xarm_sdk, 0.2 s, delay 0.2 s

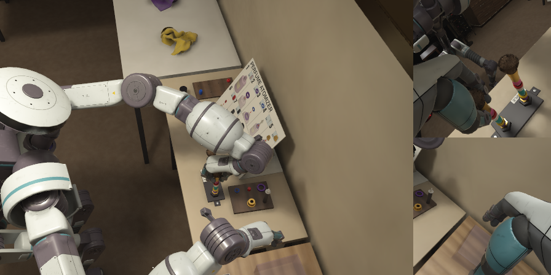R 619 -599 297, 0 0 -100, 100 0 0, 119, tips 21 -14 152, 30 130 154, 6 130 155. L 672 -269 145, -1 6 -100, 83 -55 -4, 11, tips 22 -40 153, 35 -73 155, 9 -70 154. Camera 306 -910 1409, 26 53 -81, 91 -41 3
right.set_servo_cartesian([618.8, -598.9, 296.7, 180.0, -0.1, 90.0])
right.set_gripper_position(850)
right.move_thumb(21.3, -13.6, 151.9)
right.move_index(29.9, 129.6, 153.6)
right.move_middle(5.7, 130.3, 154.5)
left.set_servo_cartesian([671.6, -269.1, 144.8, -177.7, -2.4, 56.3])
left.set_gripper_position(78)
left.move_thumb(21.6, -39.9, 153.2)
left.move_index(34.7, -72.9, 155.4)
left.move_middle(8.9, -69.5, 153.8)

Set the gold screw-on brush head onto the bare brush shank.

right.set_servo_cartesian([619.5, -597.4, 296.1, 180.0, 0.0, 89.9])
right.move_thumb(21.2, -13.5, 151.9)
left.set_servo_cartesian([671.7, -268.4, 143.8, -177.8, -2.7, 55.7])
left.set_gripper_position(158)
left.move_thumb(21.5, -33.4, 152.3)
left.move_index(34.4, -80.0, 154.3)
left.move_middle(8.9, -79.2, 153.8)
